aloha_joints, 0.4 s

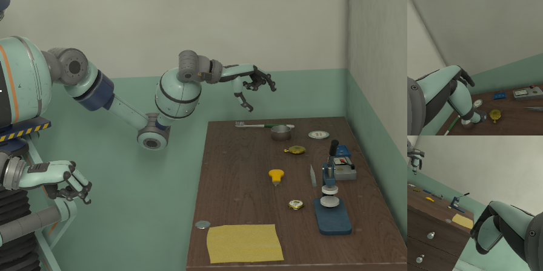R joints 69 48 -77 127 -149 36 -122, 501 -3 123, 28 49 -83, 63 56 54, 0, tips 21 44 80, 18 46 124, 6 44 75, -10 40 66. L joints 6 41 30 129 -7 -98 49, 419 609 177, 35 41 -84, -24 -83 -51, 47, tips 15 -4 123, 15 -89 124, 6 -44 74, -10 -40 66. Torso joints 301. Camera 1538 -554 680, -71 61 -35, 66 75 -6
[0.110, 0.719, 0.518, 2.259, -0.116, -1.713, 0.851, 0.49, 0.015, -0.004, 0.123, 0.015, -0.089, 0.124, 0.006, -0.044, 0.074, -0.010, -0.040, 0.066, 1.198, 0.840, -1.346, 2.221, -2.604, 0.631, -2.131, 0.00, 0.021, 0.044, 0.080, 0.018, 0.046, 0.124, 0.006, 0.044, 0.075, -0.010, 0.040, 0.066, 0.301]

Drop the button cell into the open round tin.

[0.112, 0.720, 0.515, 2.264, -0.113, -1.712, 0.848, 0.49, 0.015, -0.004, 0.123, 0.015, -0.089, 0.124, 0.006, -0.044, 0.074, -0.010, -0.040, 0.065, 1.198, 0.840, -1.346, 2.220, -2.604, 0.631, -2.131, 0.00, 0.021, 0.045, 0.080, 0.017, 0.048, 0.124, 0.006, 0.043, 0.075, -0.010, 0.040, 0.066, 0.302]
